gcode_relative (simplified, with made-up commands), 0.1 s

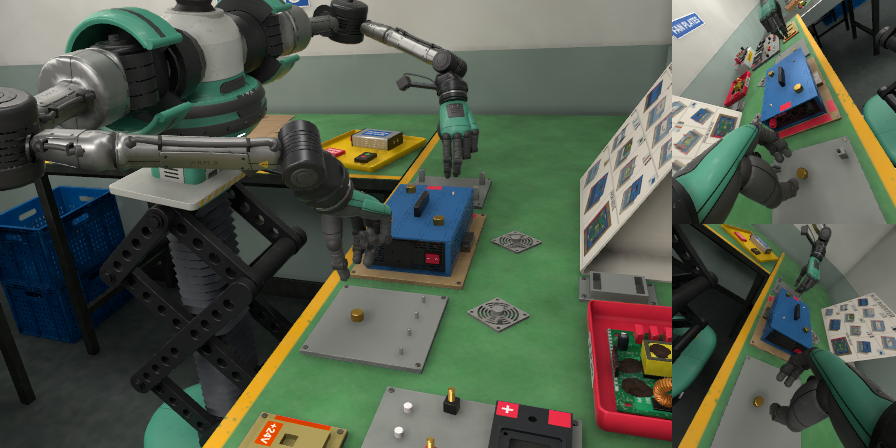R 409 -253 100, 1 0 -100, 23 97 0, 31, tips 15 24 125, 24 70 125, 6 70 125, -10 40 66, -22 39 59. L 449 250 71, 0 1 -100, -33 95 1, 31, tips 15 -24 124, 24 -70 126, 7 -70 125, -10 -40 66, -22 -39 60. Base. Camera 681 -938 492, -36 84 -41, 93 36 -8

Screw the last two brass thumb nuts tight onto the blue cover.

T1 G91 G1 X-0.4 Y-0.7 Z-11.3 A0.0 B0.1 C3.0 S31.2
T2 G91 G1 X-0.3 Y0.4 Z-3.9 A0.1 B0.1 C1.4 S31.2
